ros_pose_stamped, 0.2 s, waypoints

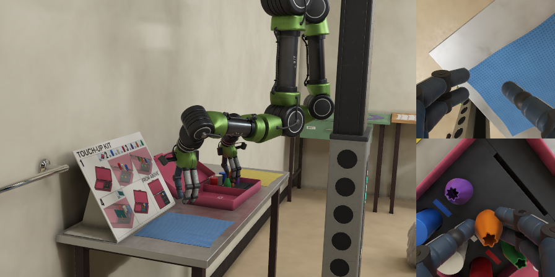R 359 -167 911, -13 -11 -99, -76 65 3, 19, tips 0 -17 145, 12 18 147, -12 20 146. L 303 459 1001, 0 0 -100, 76 -65 0, 34, tips 0 26 146, 12 -25 147, -12 -25 147. Base. Camera -248 1765 1418, 34 -92 -17, -94 -35 2
right_pose: {position: {x: 0.3586, y: -0.1674, z: 0.9106}, orientation: {x: 0.417, y: -0.905, z: 0.021, w: 0.082}}
right_gripper: {position: 0.0191}
right_thumb: {thumb_x: 0.0000, thumb_y: -0.0173, thumb_z: 0.1450}
right_index: {index_x: 0.0115, index_y: 0.0181, index_z: 0.1467}
right_middle: {middle_x: -0.0115, middle_y: 0.0197, middle_z: 0.1464}
left_pose: {position: {x: 0.3031, y: 0.4590, z: 1.0014}, orientation: {x: 0.908, y: 0.419, z: 0.001, w: 0.001}}
left_gripper: {position: 0.0340}
left_thumb: {thumb_x: 0.0000, thumb_y: 0.0260, thumb_z: 0.1458}
left_index: {index_x: 0.0115, index_y: -0.0252, index_z: 0.1466}
left_middle: {middle_x: -0.0115, middle_y: -0.0249, middle_z: 0.1467}
base: {forward: 0.0000, left: 0.0000, turn_left: 0.000}

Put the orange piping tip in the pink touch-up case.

right_pose: {position: {x: 0.3577, y: -0.1676, z: 0.9027}, orientation: {x: 0.417, y: -0.905, z: 0.017, w: 0.080}}
right_gripper: {position: 0.0041}
right_thumb: {thumb_x: 0.0000, thumb_y: -0.0060, thumb_z: 0.1410}
right_index: {index_x: 0.0115, index_y: 0.0068, index_z: 0.1431}
right_middle: {middle_x: -0.0115, middle_y: 0.0090, middle_z: 0.1427}
left_pose: {position: {x: 0.3030, y: 0.4589, z: 1.0015}, orientation: {x: 0.908, y: 0.419, z: 0.001, w: 0.001}}
left_gripper: {position: 0.0337}
left_thumb: {thumb_x: 0.0000, thumb_y: 0.0262, thumb_z: 0.1454}
left_index: {index_x: 0.0115, index_y: -0.0244, index_z: 0.1466}
left_middle: {middle_x: -0.0115, middle_y: -0.0240, middle_z: 0.1467}
base: {forward: 0.0000, left: -0.0001, turn_left: 0.000}
